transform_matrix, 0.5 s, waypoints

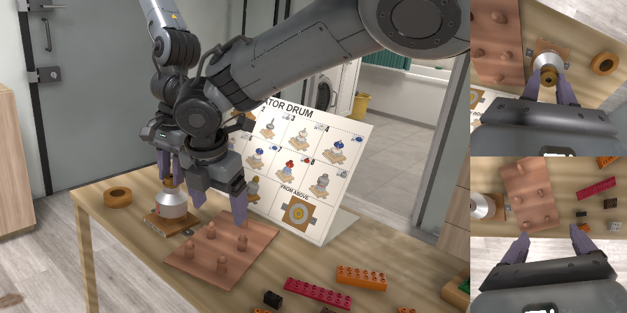R 264 -228 173, 29 5 -96, 18 -98 0, 80. L 329 0 125, 0 0 -100, -17 99 0, 33. Base. Camera -156 -654 537, 67 63 -40, 70 -71 6
right matrix: 0.940 0.183 0.289 0.264 0.175 -0.983 0.051 -0.228 0.294 0.003 -0.956 0.173; gripper: 0.080
left matrix: -0.986 -0.169 -0.001 0.329 -0.169 0.986 0.001 0.000 0.001 0.002 -1.000 0.125; gripper: 0.033
base: 0.000 0.000 0.000

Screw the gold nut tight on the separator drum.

right matrix: 0.940 0.183 0.289 0.264 0.175 -0.983 0.051 -0.228 0.294 0.002 -0.956 0.173
left matrix: -0.955 -0.296 -0.001 0.329 -0.296 0.955 0.002 0.000 0.000 0.002 -1.000 0.125; gripper: 0.043
